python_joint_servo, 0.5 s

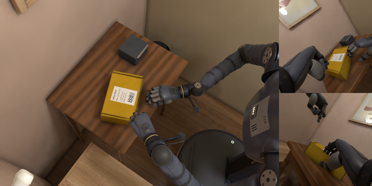R joints 4 38 -45 114 -54 -27 87, 501 -90 72, 67 32 -67, 63 22 74, 34, tips 15 23 125, 21 72 125, 4 71 125, -13 71 122, -28 72 110. L joints 21 13 -16 115 -133 67 160, 538 39 195, 32 -38 -87, -55 67 -50, 0, tips 21 -44 80, 18 -47 124, 6 -44 75, -10 -40 66, -23 -38 59. Torso joints 719. Base. Camera 493 411 1264, 6 -41 -91, -98 -21 3
right.servo_j([0.063, 0.663, -0.780, 1.990, -0.941, -0.463, 1.521])
right.gripper.move(0.034)
right.move_thumb(0.015, 0.023, 0.125)
right.move_index(0.021, 0.072, 0.125)
right.move_middle(0.004, 0.071, 0.125)
right.move_ring(-0.013, 0.071, 0.122)
right.move_little(-0.028, 0.072, 0.110)
left.servo_j([0.364, 0.229, -0.274, 2.012, -2.316, 1.171, 2.795])
left.gripper.move(0.000)
left.move_thumb(0.021, -0.044, 0.080)
left.move_index(0.018, -0.047, 0.124)
left.move_middle(0.006, -0.044, 0.075)
left.move_ring(-0.010, -0.040, 0.066)
left.move_little(-0.023, -0.038, 0.059)
torso.move(0.719)
base.move(0.000, 0.000, 0.000)

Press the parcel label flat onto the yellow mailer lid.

right.servo_j([0.010, 0.932, -0.715, 2.259, -0.779, -0.552, 1.520])
right.gripper.move(0.096)
right.move_thumb(0.015, -0.012, 0.123)
right.move_index(0.021, 0.106, 0.124)
right.move_middle(0.004, 0.107, 0.125)
right.move_ring(-0.012, 0.105, 0.122)
right.move_little(-0.028, 0.105, 0.102)
left.move_index(0.018, -0.048, 0.125)
left.move_ring(-0.010, -0.040, 0.067)
left.move_little(-0.022, -0.038, 0.059)
